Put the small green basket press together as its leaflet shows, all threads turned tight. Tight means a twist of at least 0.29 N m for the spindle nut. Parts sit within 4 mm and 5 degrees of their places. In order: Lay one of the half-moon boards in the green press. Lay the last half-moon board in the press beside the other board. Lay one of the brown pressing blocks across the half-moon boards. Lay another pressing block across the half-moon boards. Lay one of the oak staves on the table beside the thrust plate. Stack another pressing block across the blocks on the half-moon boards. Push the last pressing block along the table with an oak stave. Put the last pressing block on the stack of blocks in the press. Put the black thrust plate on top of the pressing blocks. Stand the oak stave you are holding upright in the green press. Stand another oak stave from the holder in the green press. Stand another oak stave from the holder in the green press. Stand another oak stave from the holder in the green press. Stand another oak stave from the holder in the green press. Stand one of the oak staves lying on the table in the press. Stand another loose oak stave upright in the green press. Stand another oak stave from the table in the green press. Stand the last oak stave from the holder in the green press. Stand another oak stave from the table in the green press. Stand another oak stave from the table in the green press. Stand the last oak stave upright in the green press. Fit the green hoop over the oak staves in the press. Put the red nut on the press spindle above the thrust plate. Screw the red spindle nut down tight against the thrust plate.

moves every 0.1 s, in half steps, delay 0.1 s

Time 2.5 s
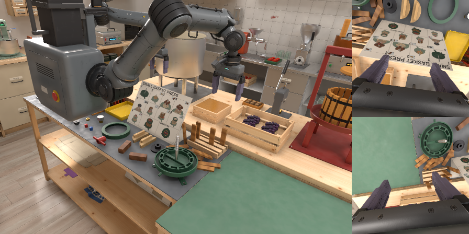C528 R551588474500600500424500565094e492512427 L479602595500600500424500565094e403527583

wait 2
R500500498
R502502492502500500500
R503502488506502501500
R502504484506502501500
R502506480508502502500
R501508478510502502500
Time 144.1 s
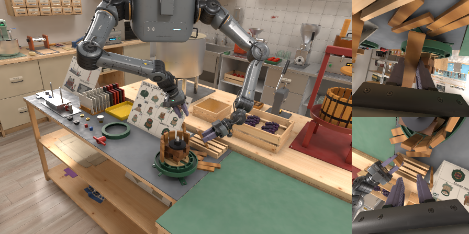C528 R520639524544589509410543509030e424558497 L541667522412544481522500402029e611566576

R581518487480458508500
R547510492488478506500 L498500500500500502500
hold
R498500500
hold
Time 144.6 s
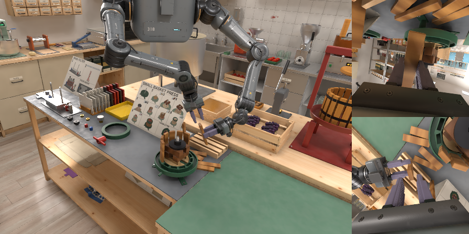C528 R534642522536593508410537479030e440556497 L541664523410538480522500402029e611566577

R502504500
R510526500
R516548500500500498480
R518548502
R514538503
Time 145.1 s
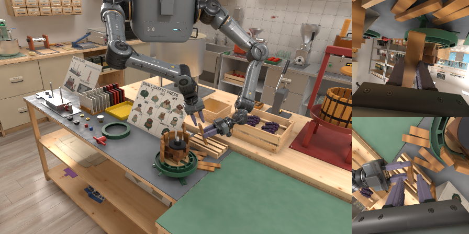C528 R536648522537593508410538480030e441559499 L541664523410538480522500402029e611566577

R508520502
hold
hold
R500504500500502500494
R500504500500502500494
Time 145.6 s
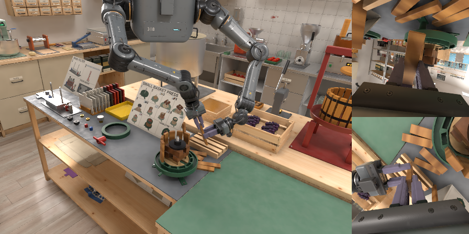C528 R538652522537592508410538479012e443561501 L541664523410539480521500402029e611566576

R500504498500502500494
hold
hold
L496496499500498502517
hold
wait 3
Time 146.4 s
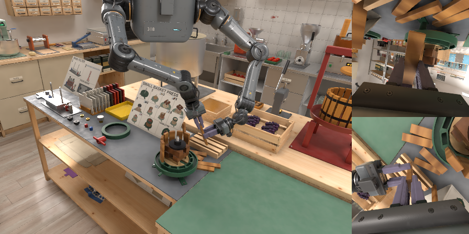C528 R538653522537592508410538479011e443561501 L541664523410539480521501402030e611566576

L500500500
R496494499 L508496502
R488486497 L521490505
R488468497 L538490504499502496500
R496444499 L549494501497506485500
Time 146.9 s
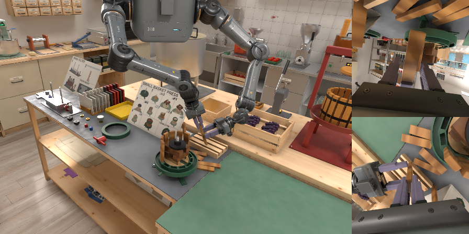C528 R537652522538592508410538480011e442561501 L543663523410538480522500402046e613565577

R500432498500500502500 L552506487498510473503
R499438496499498504500 L546524476499514461500
R493460486497496512500e521462486 L539540464499518451500
R490490473496494520500 L535554454501524441500
R485524458492492527500 L537562445502528437500
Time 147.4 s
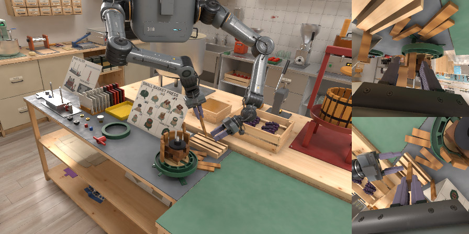C528 R535637520532595507408532477011e445551496 L557669518427567490508494401048e614556566

R476554443490490537500 L537568436503528439500
R476562435490488537500 L535566436504524448500e420510400
R478552434492490529500 L532556440502518462500
R483534449494494519500 L524538456503512476500
R491514477 L510516482
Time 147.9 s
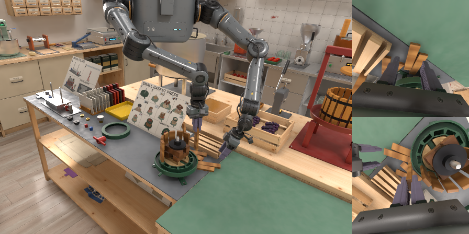C528 R530649505504600501405504468011e460549502 L566684503462592504485498401049e598558546

R498502498500500502500
hold
hold
hold
R490500500 L493518503
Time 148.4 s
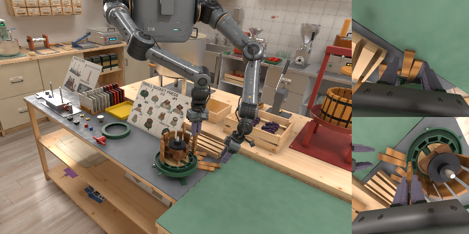C528 R529651502500600500406500467011e463549503 L567686501466594506482500402049e594560543

R482500498 L490536508
R480504498 L486540509
R488510499 L489534504498500498500
R494518501 L489528502
R498526500 L489524502500500500478
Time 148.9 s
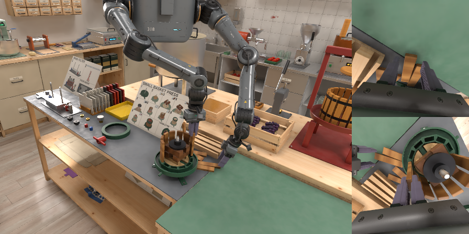C528 R525652502501600500406500467011e460549501 L565694502467594506482500402049e588566543

R500530500 L493522503
R500528500 L496518501
R502516500 L496510501
R500504500
hold
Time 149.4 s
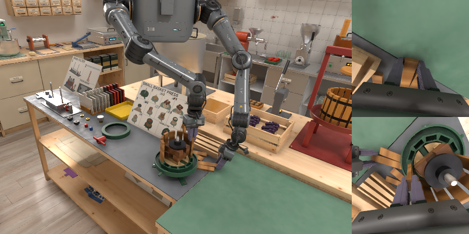C528 R525659502500600500406500467011e461553504 L563699502466594506482500402030e582571543

R500500500500500500513 L500500500500500500490
L500500500500500500490
L500500500500500500490
hold
hold
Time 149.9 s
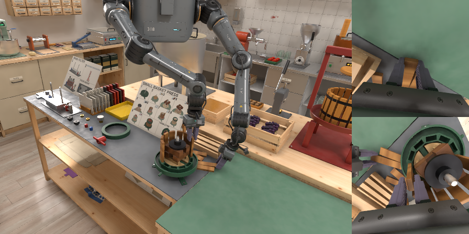C528 R525659502500600500406500467024e461553504 L563699502467594506482500402029e582571543

hold
hold
hold
hold
R500486500 L509492498
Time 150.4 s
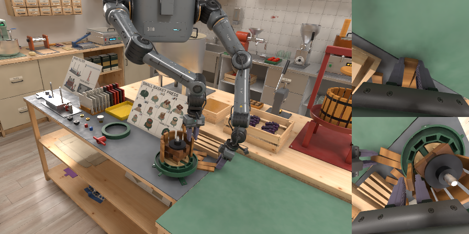C528 R525659502500600500406500467024e461553504 L563699502467594506482500402029e582571543

R500470500 L519484496
R501456496501500496500 L526478494
R499448494502502490506 L522468495
R491454484505504479500 L508440500
R487460475510504465500 L498414502500498502500
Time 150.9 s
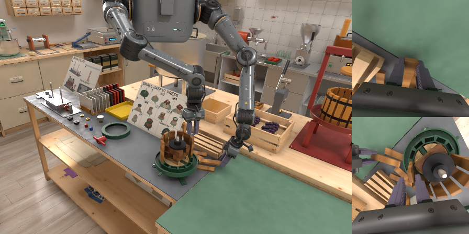C528 R525648501506600501406506468024e456549499 L568693501467594506482500402029e588566543

R486464470512506454500 L486410507499494512500e575434523
R486466470514508446500 L475418513498488526500e567452538
R493470478516508448500 L470436514499478543500e555482555
R503472488515508452500 L471452510498472557500e541512564
R516474503512506457500 L474460508498470565500e526532565
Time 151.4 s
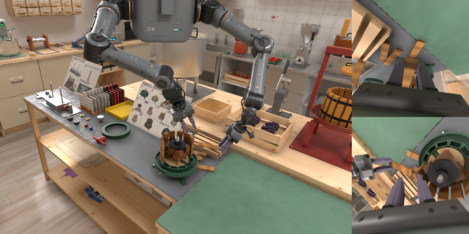C528 R522639493549587511416550477030e422550493 L562671503445584498496495400029e607552552

R525474518510504465500 L472460508499470567500e513542560
R536476533508504475500 L475452511501474562500
R539480537506504483500 L479450512501482551500
R527488526 L490468508501490531500
hold
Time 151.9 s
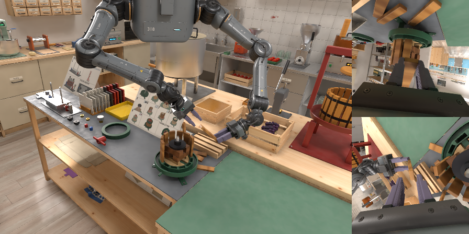C528 R530632500569571515431571485030e411558498 L556659506413545481521499402029e611561568

hold
hold
hold
L500500500
R510512502500498498500
R527534506
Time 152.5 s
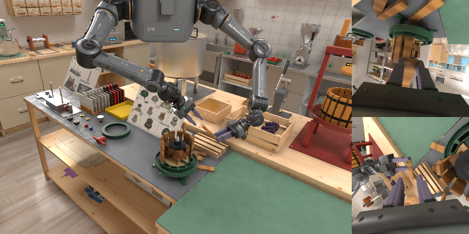C528 R531633500569570515431571485030e412559498 L555658506412543481521500402029e611562569

R537542510500498500480
R535534510
R521522505
R508510502
hold
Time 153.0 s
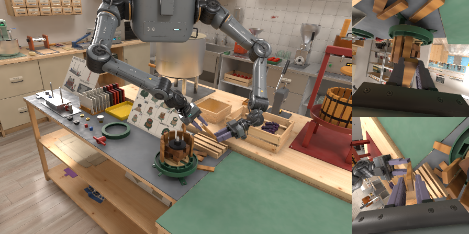C528 R538641502569570516431571484017e420563500 L555658506412543481521500402029e611562569

hold
R500500500500500500494
R500500500500500500494
R500500500500500500495
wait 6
L500500500500500500517
hold
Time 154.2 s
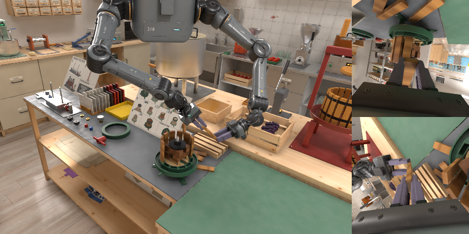C528 R538641502569570516431571484011e421563500 L555658506412543481521500402029e611562569

hold
hold
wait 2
R494502499 L508496502
R485508495501502504500 L523488505
R486514491502506511500e506488493 L534484514498502498503
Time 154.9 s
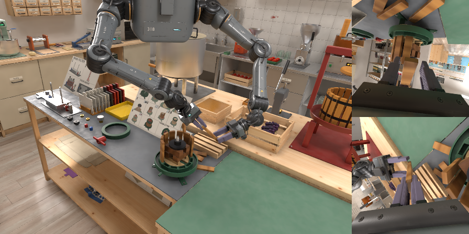C528 R537641502569571516431571485011e420563500 L557658506412543481521500402046e612560569

R497516485502508519500e529484488 L531488525498508491500
R509516479503510531500 L513500542499516485500
R518518475503516542500 L485512560499524479500
R523516470502520548500 L461524573497528475500
R519516471501522551500 L444534584496532472500
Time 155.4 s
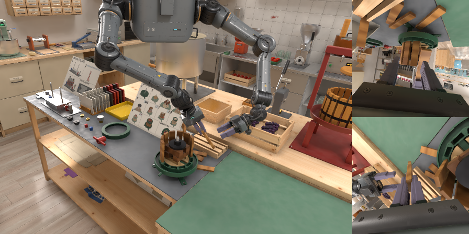C528 R538646498552584512416553493011e432559498 L560657516415552490510497401049e616554571

R512514474497522549500 L437540588498534473500
R500510480497520542500 L434540586499532475500e489500477
R485510484496518536500 L432538583499530479500
R472508488495516532500 L433536581500526484500
R456508494494512525500 L435534580501520486500
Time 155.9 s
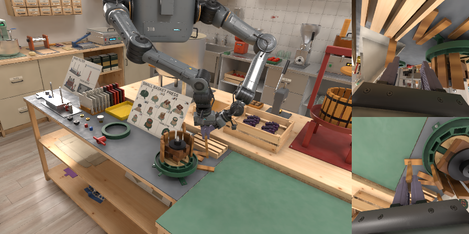C528 R539650491512599503401512512011e466552506 L541668541432572514476496403049e614555565

R445508500496508518500 L443530571500516490500
R453506500498506510500 L460520551501510494500
R479502501 L483508523
hold
R502500500
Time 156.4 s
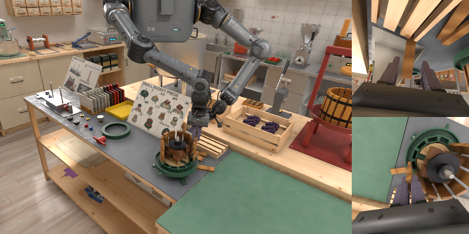C528 R529651491501600500402501518011e463552504 L530674554438576521466498406049e611560564

hold
R495502503502500500500 L495506503500502500500
R488506510504498501500 L486520507502504498500
R485510511 L477528509502504498500
R488514506 L475528509
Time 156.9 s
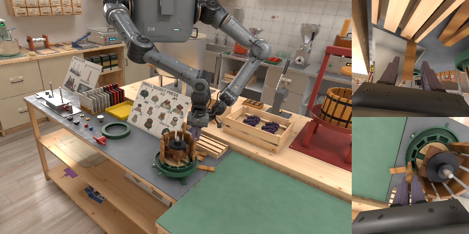C528 R528651492500600501402500518011e462553504 L529676555439576522465499406049e609561563

R495518503 L482524508e480518487
R498524502 L484520507
R500526500 L485518503500500500478
R502528500502500500500 L488516506
R500522500 L491510504
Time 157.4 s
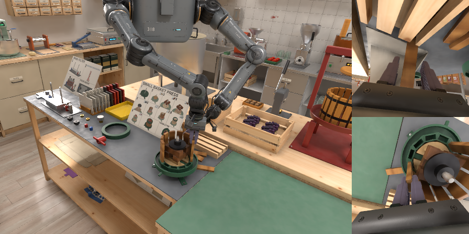C528 R526657492500600502402500518011e462556505 L523683557439576523464500407049e604567560

R502510500
hold
hold
R500502500500500500513 L500500502500500500490
L500500502500500500490
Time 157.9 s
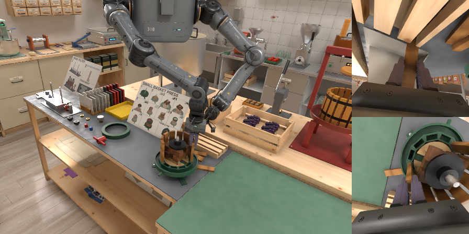C528 R526660492500600502402499517011e463557507 L522684558439576523464500407029e602568560

L500500500500500500490
L500500500
hold
hold
hold
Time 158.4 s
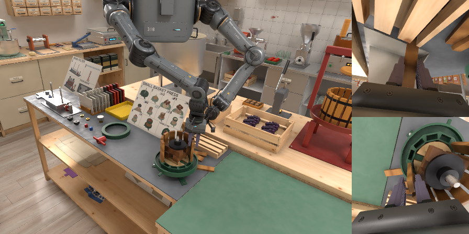C528 R526660492499600502402499517024e464557507 L522684558439576523464500407029e603568560

hold
hold
hold
hold
hold
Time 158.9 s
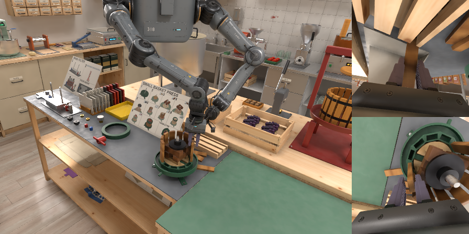C528 R526660492500600502402499517024e464557507 L522684558439576523464500407029e603568561

hold
hold
R500486500 L494492488
R500472502 L487484477
R500458500500498498500 L481482465
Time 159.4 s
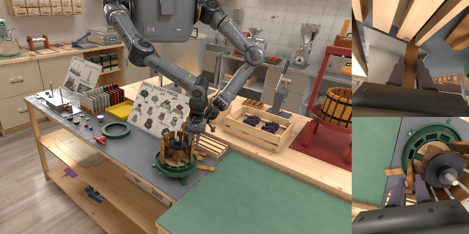C528 R526658493500600502402499517024e463556507 L521683556439576523464500407029e602568560

R499448504503494495506 L479484465
R493446515508484490500 L489472477493504503500
R486446526512476482500 L498460491481510510500
R480450543516466475500 L509452498463518520500
R476454552519460469500 L515448499445526527500
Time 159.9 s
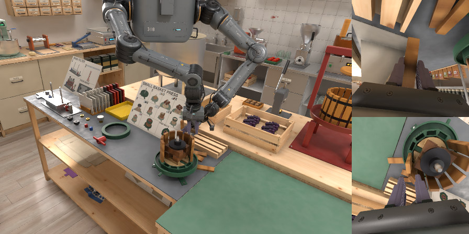C528 R523642498512599511401512499030e446551497 L519673550435574516457482411029e607562560

R475460556518458465500 L519452498433530526500
R473466557515456460500 L519460496427530525500e540470550
R468472559513458458500 L515464497426528520500e531480552
R468476560512460457500 L515466495425526516500e527492561
R465482566510462457500e407512514 L515472495424524512500
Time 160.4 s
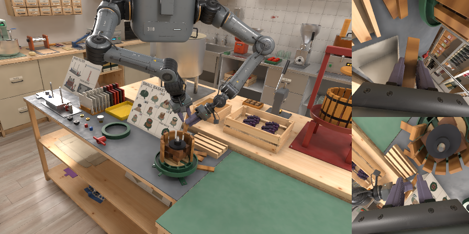C528 R516633512535588532416545468030e423553494 L523662549423564491447430453029e616556572

R464486568508464457500e411514521 L516472493421522507500
R464496560504472462500 L512472492420518503500
R471506549503480470500 L512474494420514501500e503512542
R483506529502490484500 L510476492419512496500e499518543
L508476490420510490500
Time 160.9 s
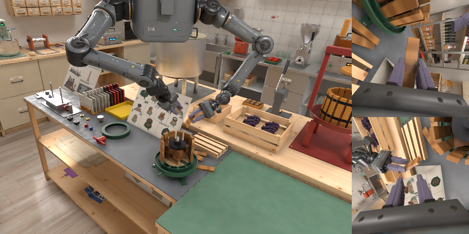C528 R507632528552571547447570452030e401557500 L527655547418544464446419525029e619556585

L505476489419506486500
R500502500500500500500 L499476487419502486500
L489480485422498483500
L478482481425494479500
L461490475435492479500
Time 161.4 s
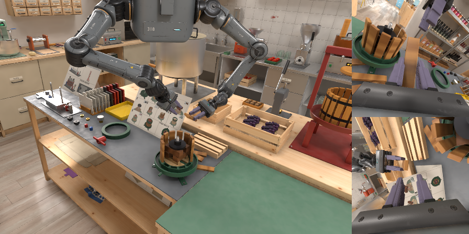C528 R507632528552571547448570452030e400558500 L526648543421520441438469572029e616564590

L450498475449492482500e452560485
L465500482470494489500
hold
L502500500
hold
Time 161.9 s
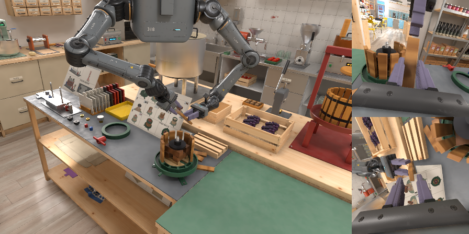C528 R507632528552571547448570452030e400558500 L519648539426508433433500574029e607576589

hold
hold
R514520511502500498500
R526540522505500495480
R527538525
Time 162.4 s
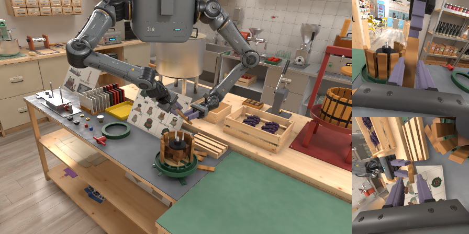C528 R509635530553570548448571453030e401559501 L518647539426508433433500574029e607575589

R520526519
R510514508
R503506503
hold
R502500500500500500494
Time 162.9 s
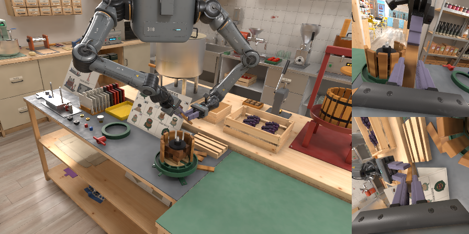C528 R512640533553569549449572454011e406564502 L519648539426509433433500574029e607575589

R500500502500500500494
R500498502500500498494
hold
hold
R502500500
hold
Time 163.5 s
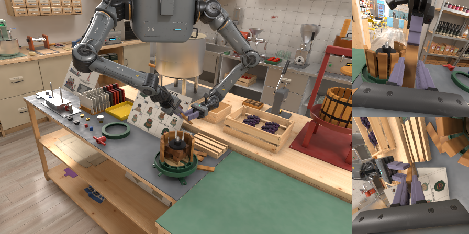C528 R512640533553569549448572454011e405564502 L519648539426509433433500574029e607575589

L498500500500500502517
hold
hold
hold
hold
R500500500500500500500
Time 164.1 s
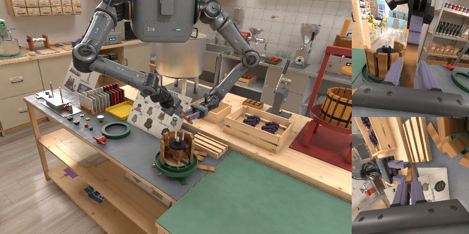C528 R512640533554569549449573454011e405564503 L518648539426508433433500574046e607576589

R498498498 L503500503
R490490490499502504500 L517498514
R481478477500506508500 L531498525506500499500
R483460465503512515500 L538504523528498502500
R491444451505520524500 L539512511552492507500
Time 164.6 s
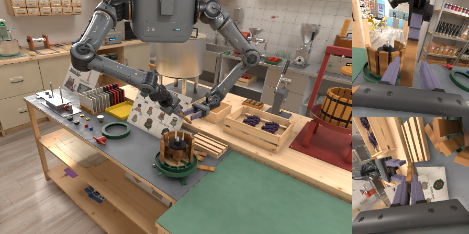C528 R510638531552571548446571455011e404562502 L522647542426510433433499574046e609573591

R501436431506532536500 L536520494568486509500
R511436416506544546500 L533526483578480509500
R522446411503554552500 L528528474578474507500
R527460414500560553500 L525528473577468505500e520458484
R529470418497562551500e596444474 L523526472575462502500e513466476
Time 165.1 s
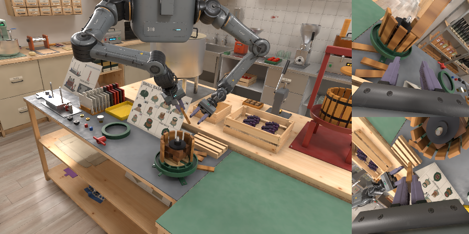C528 R511622511539585534413546483011e412549494 L531653540434545439425452545046e619559592

R530476419493564548500e601424478 L523526470574458500500
R532484419490568543500e612408484 L521526470568454499500
R534490420485568540500e619408500 L521524470562450496500
R530504429484558533500e613434515 L521524472557450492500
R525522444485548523500e596462521 L521524470551450491500
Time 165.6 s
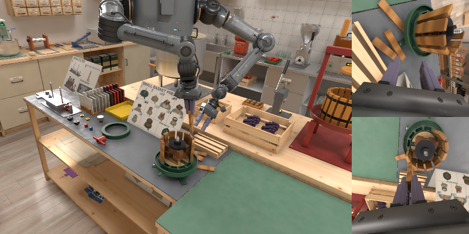C528 R520616489512599511409507541011e441528490 L538661532456580459422443474046e620554584

R516548467486534515500e569500524 L520524467548448488500
R505572485492520508500 L520524466544446485500
R501598496497508503500 L524528458541444482500
R500612500 L527532453540442478500
R500606502 L532532448536442477500
